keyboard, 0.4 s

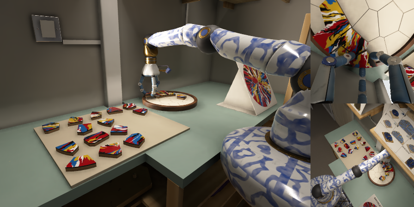R -20 248 915, 1 100 -1, -64 0 -77, 42, tips 0 -28 147, 25 15 146, -26 15 146. Base. Camera 294, 0 32 95, 100 -1 0

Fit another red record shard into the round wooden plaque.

> z2 thumb 0 -6 2 index 7 4 2 middle -8 4 2
